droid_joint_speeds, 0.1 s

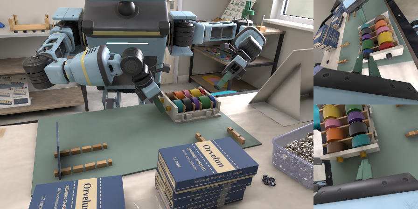R joints 114 10 -78 95 -90 73 -22, 454 119 48, -12 48 -87, 97 25 0, 0. L joints 122 113 -91 134 129 -45 76, 377 348 101, 46 -67 -58, -79 1 -62, 17. Torso joints 265. Base. Camera 1252 16 454, -89 10 -44, 9 100 2

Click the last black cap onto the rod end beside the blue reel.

[0.00, 0.00, 0.00, -0.01, 0.00, 0.00, -0.01, 1.00, 0.02, 0.02, -0.15, -0.14, -0.14, -0.03, 0.42, 1.00, -0.001, 0.000, 0.000, 0.00]
